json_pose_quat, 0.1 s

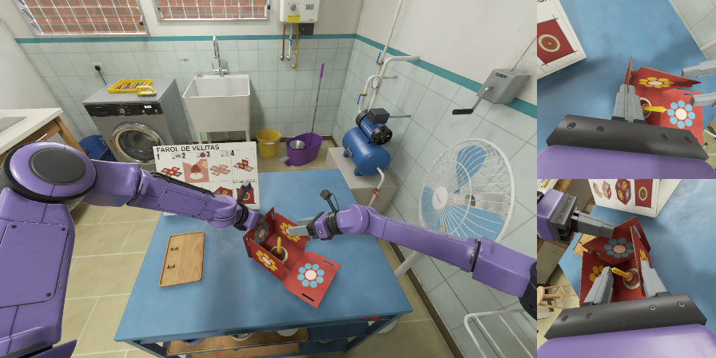R 547 -49 929, 23 76 -61, 79 -51 -34, 50. L 580 77 917, 48 -44 -76, -53 -83 14, 1. Base. Camera 133 8 1518, 74 7 -67, 9 -100 0
{"right": {"position": [0.547, -0.049, 0.929], "rotation": [0.336, -0.818, -0.366, -0.290], "gripper": 0.050}, "left": {"position": [0.580, 0.077, 0.917], "rotation": [0.161, 0.906, -0.240, 0.310], "gripper": 0.001}, "base": [0.000, 0.000, 0.000]}

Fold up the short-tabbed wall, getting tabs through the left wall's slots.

{"right": {"position": [0.548, -0.049, 0.929], "rotation": [0.337, -0.818, -0.366, -0.290]}, "left": {"position": [0.582, 0.079, 0.917], "rotation": [0.164, 0.907, -0.235, 0.308], "gripper": 0.000}}
